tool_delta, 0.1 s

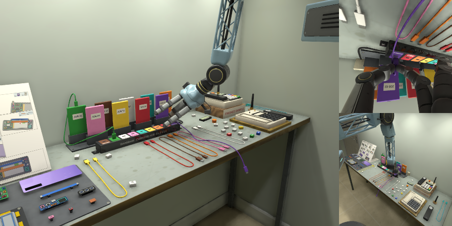R 22 332 1078, -63 71 32, -50 -6 -86, 0, tips 0 -13 174, 30 113 167, 0 11 177, -30 126 155. Base. Camera 1231, 0 29 96, 100 0 0

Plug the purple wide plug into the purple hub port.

R503502504506502498501t500505498i500503498m500491497r500501499 B500500500
